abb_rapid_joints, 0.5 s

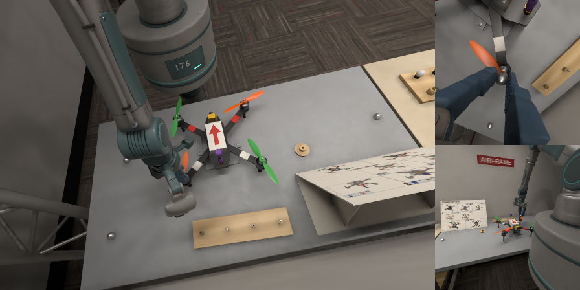R joints 21 52 102 1 26 66, 546 -193 116, 0 1 -100, 100 4 0, 21. Torso joints 339. Base. Camera 790 -118 684, -45 10 -89, 45 89 -12
MoveAbsJ [20.6,51.8,101.7,0.8,26.1,66.3], vmax, fine, tool0;
g_MoveTo 21.4;
Set_torso [338.5];
Set_base [0.0,0.0,0.0];

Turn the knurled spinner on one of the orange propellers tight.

MoveAbsJ [21.5,51.6,102.5,-0.2,25.2,134.0], vmax, fine, tool0;
g_MoveTo 0.0;
Set_base [0.1,0.1,0.0];
